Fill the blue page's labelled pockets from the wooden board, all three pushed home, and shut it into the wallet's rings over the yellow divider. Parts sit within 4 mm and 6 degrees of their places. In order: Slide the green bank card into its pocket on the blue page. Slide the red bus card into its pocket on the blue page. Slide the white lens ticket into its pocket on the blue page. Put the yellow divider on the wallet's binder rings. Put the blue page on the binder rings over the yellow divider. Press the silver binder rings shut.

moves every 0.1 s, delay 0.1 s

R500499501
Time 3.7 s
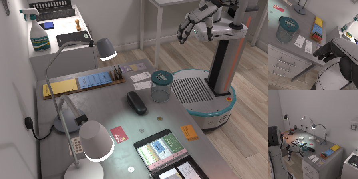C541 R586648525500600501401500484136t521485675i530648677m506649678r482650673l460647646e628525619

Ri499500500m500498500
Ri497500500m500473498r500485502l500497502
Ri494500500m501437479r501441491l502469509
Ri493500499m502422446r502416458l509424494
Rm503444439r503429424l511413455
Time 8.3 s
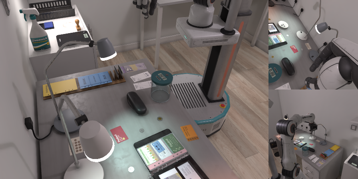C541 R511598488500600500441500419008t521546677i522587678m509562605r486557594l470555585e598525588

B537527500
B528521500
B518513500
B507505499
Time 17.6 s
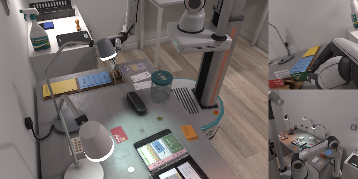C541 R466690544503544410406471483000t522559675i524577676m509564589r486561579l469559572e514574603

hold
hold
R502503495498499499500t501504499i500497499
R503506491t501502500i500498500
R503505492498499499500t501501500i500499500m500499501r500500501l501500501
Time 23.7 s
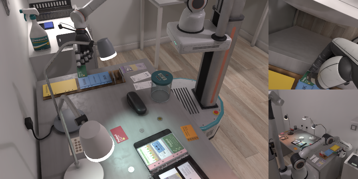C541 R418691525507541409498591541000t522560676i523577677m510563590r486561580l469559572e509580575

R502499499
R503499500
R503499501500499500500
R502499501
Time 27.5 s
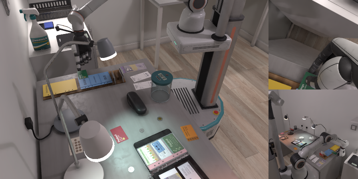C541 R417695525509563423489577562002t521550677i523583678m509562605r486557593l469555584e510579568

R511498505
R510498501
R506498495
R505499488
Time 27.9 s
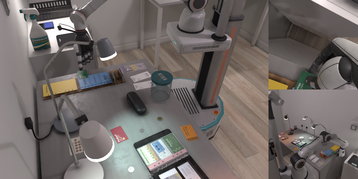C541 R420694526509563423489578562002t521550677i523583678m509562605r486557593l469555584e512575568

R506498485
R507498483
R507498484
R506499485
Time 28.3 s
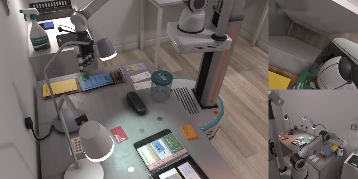C541 R423694518509563423489577562002t521550677i523583678m509562605r486557593l469555584e513574565

R506499486
R504497492
R502494498
R502495498
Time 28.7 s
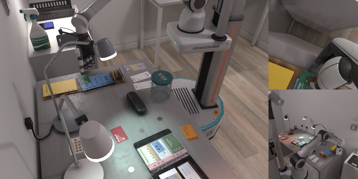C541 R424693514509563423489577562002t521550677i523583678m509562606r486557593l469555584e514573563

R503498494
R504499491
R504499491
R503499495
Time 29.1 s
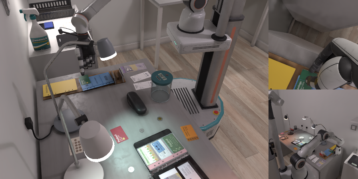C541 R426693511509563423489577562002t521550677i523583678m509562606r486557593l469555584e515573561

hold
hold
hold
hold
R502490505499498501500
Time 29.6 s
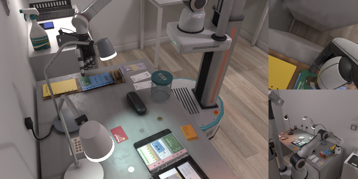C541 R426693510509563423489577562002t521550677i523583678m509562606r486557593l469555584e515572561

R504483509497495503500
R511483511492489508500
R519492509487484512500
R522495509486483514500
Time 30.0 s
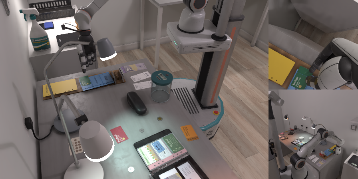C541 R430687513515556418472582551002t521549677i523583678m509562606r486557593l469555584e518565566

R523495510488484515500
R523495510489486516500
R523495510490487516500
R523495511491488516500
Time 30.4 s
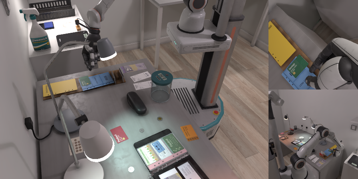C541 R440685517522547414444578528002t521549677i523583678m509562606r486557593l469555584e522558573

R523496511491489516500
R524496509492490517500
R523495508493491517500
R523496508493491518500
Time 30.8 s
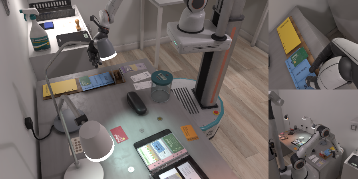C541 R450683521524543413423563510002t521549677i523583678m509562606r486557593l469555584e525554578

R523497507493492519500
R523497507493493519500
R525498506494494520500
R526500506494494521500
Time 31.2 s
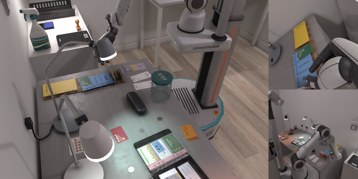C541 R460682524521543412408539497002t521549677i523583678m509562606r486557593l469555584e525553582

R527501506495495522500
R527503506495497523500
R527504506496498523500
R525506506497499521500
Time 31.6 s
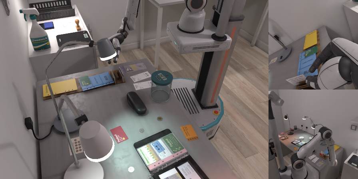C541 R470683526510544411401505491002t521549677i523583678m509562606r486557593l469555584e522557586

R521505504497499517500
R513503502498499510500
hold
hold
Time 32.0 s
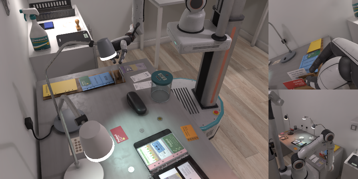C541 R476685528503545411401488491002t521549677i523583678m509562606r486557593l469555584e519562589

hold
R501503496499498497500
R502506492500496493500
R502508491502495491500
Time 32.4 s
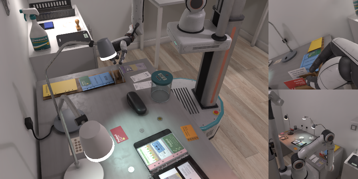C541 R476687526508544410401493488002t521549677i523583678m509562606r486557593l469555584e518563588

R501509491502495492500
R502508488502495493500
R504506485502496494500
R506503485
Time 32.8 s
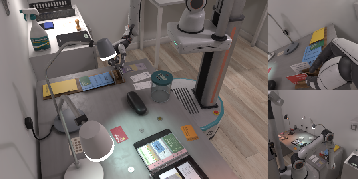C541 R477690521519544412402505481002t521549677i523583678m509562606r486557593l469555584e517563584

R507501486
R505500491
hold
hold
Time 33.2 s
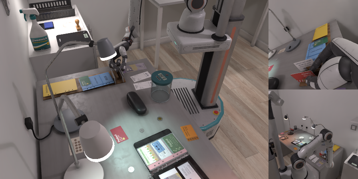C541 R479691516520545413402505481002t521549677i523583678m509562606r486557593l469555584e517563581

Rt500503500i500497500
Rt500506500i500495500
Ri500494500
Rt500505500i501494500
Rt500505500i501494500
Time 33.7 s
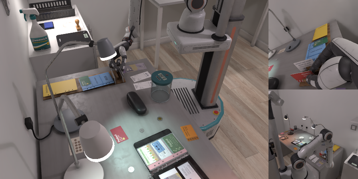C541 R479691516520545413402505481000t521555677i523578679m509562606r486557593l469555584e517563581

Rt500502499i500497499
Rt501505498i501494498m500500498r500500499l501501499
Rt501509497i502491497m500499495r500500496l501501496
Rt501510497i502490497
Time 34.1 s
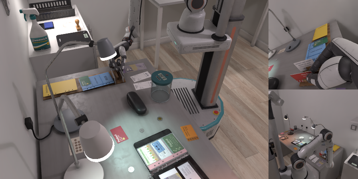C541 R479691517520545413402505481000t521557676i523575678m509562604r486557593l470556584e517563581

R500498501m500500495r500500496l501501496
R498494507t501510497m500500495r500500496l501501497
R496488515r500500496l501501497
R495477519m500500496r499501496l500501497
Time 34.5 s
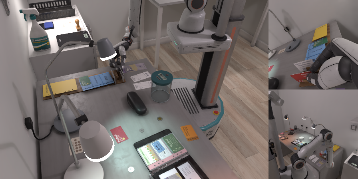C541 R478690518520545413402505481000t522557676i524574678m509561598r486557587l470557579e519561583

R495469518m500500496r499501496l500501497
R496470514
R497477509i501490496m500500496r500501496l500501497
R499486504
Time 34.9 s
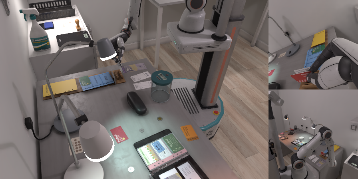C541 R476678525519545413402505481000t522558676i524574678m509561593r486558583l470558575e527552587

Rm500501497l500501497
Rm500502498r500502498
hold
R500499501500500499500
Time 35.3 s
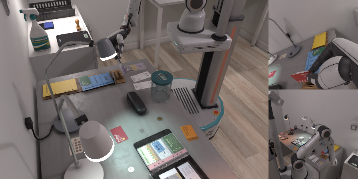C541 R476676526520545413402505481000t521558676i523574678m509563590r486559580l469559572e527552587

R495500502501498493500
R490500503503496486500
R485501505506495481500t501509497i501491497m500501499r499501499
R483502507508496478500
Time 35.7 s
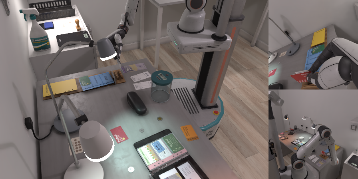C541 R473676527529543415405520477000t521558676i523574678m509563589r486560580l469559572e528551587

R481503508510497477500t501508497
R482502508512498478500
R481502508514499479500r500501500
R482503508515500478500
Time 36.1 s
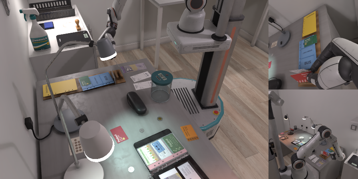C541 R465678531549542424421558481000t521557676i523574678m509564589r486561579l469559572e525554585

R482503508516501477500
R482504508519502477500
R482506506521503477500
R482507503521504477500
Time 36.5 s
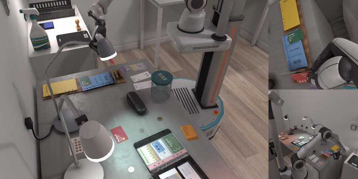C541 R458680535560541431442582498000t521557676i523574678m509564589r486561579l469559572e519561581

R481509501521506477500
R481510498521508479500
R482511495521509481500
R484510493518509485500
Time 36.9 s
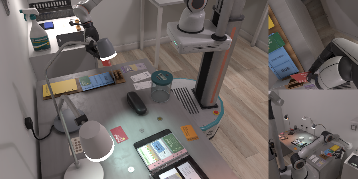C541 R450684536566541437473591531000t521557676i523574678m509564589r486561579l469559572e509578574

R487510492514509489500
R493506494508506493500
R499503497
R501500499499501499500
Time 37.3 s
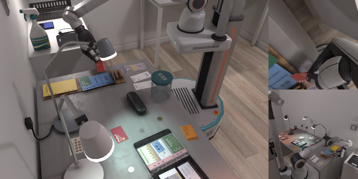C541 R444688533565544438490586550000t521557676i523574678m509564589r486561579l469559572e506591571

hold
hold
R506501501499499500500
R513503504498499500500
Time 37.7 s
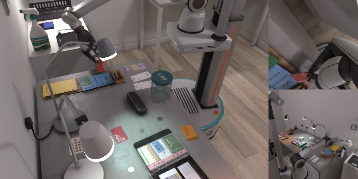C541 R444688533565543437490587549000t521557676i523574678m509564589r486561579l469559572e506590571

R514506505
R510508504499500501500
R505506502
R502502501
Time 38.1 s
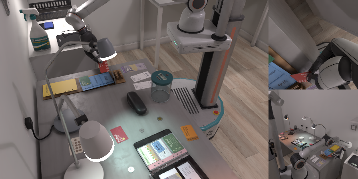C541 R449691535565542437490588547000t521557676i523574678m509564589r486561579l469559572e507586572

hold
hold
R504501500
R507502499
R506501499
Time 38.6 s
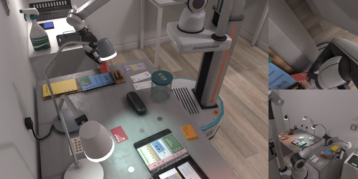C541 R450692535565542437490588547000t521557676i523574678m509564589r486561579l469559572e507585572

hold
hold
R500499500
hold
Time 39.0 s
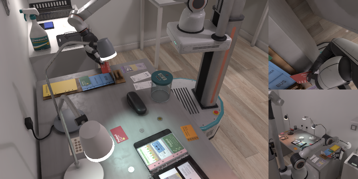C541 R451692534565542437490588547000t521557676i523574678m509564589r486561579l469559572e507585572

R499499497500499500500
R498499495500498500500
hold
R502500500
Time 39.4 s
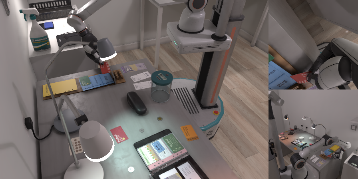C541 R450692533566542438489587547000t521557676i523574678m509564589r486561579l469559572e507587571

hold
R502499501499499500500
R500499499500497500500
R499499498500496500500
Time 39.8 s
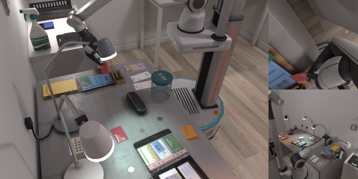C541 R451692533567541439488588546000t521557676i523574678m509564589r486561579l469559572e507587571

R498499497500496500500
R498499498500496500500t501506498i501494498
R500499498501497501500t500502499i500498499
R501499498502499502500t500499500i500501500
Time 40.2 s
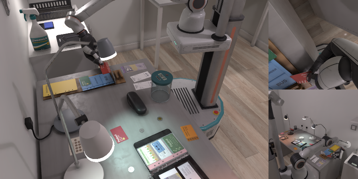C541 R450692532571542443486588546000t521557676i523574678m509564589r486561579l469559572e506590569

R501499498505501503500t500499500i500501500
R502500498508501504500t500498500i500502500
R502501496511501505500t500498500i499502500
R503502495513501506500t500494500i499507500m500499502r500499502l500499502
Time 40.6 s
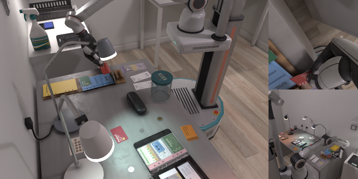C541 R450693531568550447482582554000t521555676i523576678m509564589r486561579l469559572e508585566

R503503495512500505500t500494500i499507500m500500503
R503503496509500504500t500496500m500499507r500497508l500499506
R502503497505500503500m500498512r500498505l501497509
R502501498r500496506
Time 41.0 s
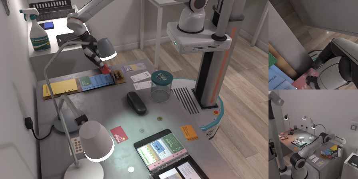C541 R450695530564562455477572566003t521549676i522583678m509563594r486559585l468558576e511581561

Rm499502505r500499507l501500504
Rm499500503l501500503
Rm500500503r500501505
hold
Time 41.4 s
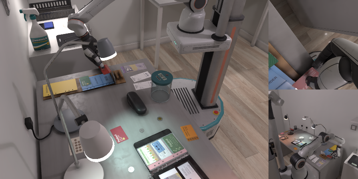C541 R451695529564563455477571566002t521549676i522583678m509563603r486557592l469556583e511581561

R501499500499500499500t500502500i500498500m500500502l500499501
R500498502496500498500t500504500i500496500
R499497504493500497500
R499495506490500496500t500504500i500495500l501500500
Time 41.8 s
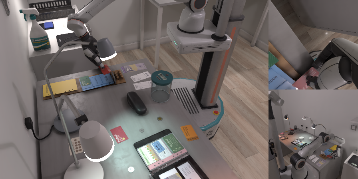C541 R450695529565560453478574564000t521552676i523580678m509562605r486557594l469555585e510583563

R498494506488499495500t500503500i500496500
R498495506488499494500t500503500i500495500
R499496504489500494500t500503500i500496500
R500497503492500496500t500504500
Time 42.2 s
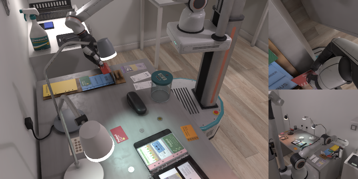C541 R450692531570544444484586549000t521555676i523576679m509562605r486557594l470555584e506589568

R500497503t500501500
R500497502t501504498i501494497m500500498r500500498l500500498
R499495502499500500500t501507497i502490496m500499495r500500496l501500496
R499492503t501509497r500500496
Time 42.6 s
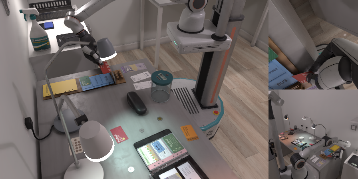C541 R449691532571542443486588546000t521556676i523574678m509562604r486557593l470555583e506590569

R498490503m500500495r500500496l501501496
Rm500500495r500500496l501501496
R500497501r500500496
Ri501491497m500500496r500501496l500501497
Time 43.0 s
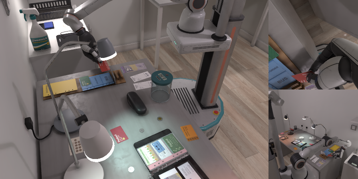C541 R448689533571541443486588546000t521557676i524574678m509562597r486557587l470556578e506590570

Rm500500496r500501496l500501497
R501498501500501500500
R499493502501505501500i501492497m500500496r499501496l500501497
R496489502502509503500
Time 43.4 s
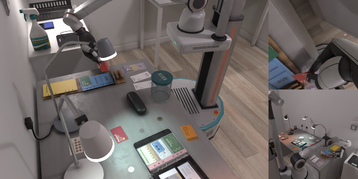C541 R448688533570541442486588546000t521557676i524574678m509562593r486558583l470557575e506588570

R498496500502510503500m500501497r499501497l500501498
R502506496502509502500t501507498m500502498r500502498l500501499
R503507496
R501501499501502500500r500502499
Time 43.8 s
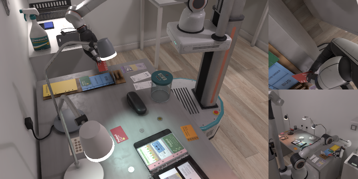C541 R447688531560545434490586550000t521556676i524574678m509563590r486559580l469559573e508582571

Ri501493498r499502499
hold
R501500500
R501503499500500499500
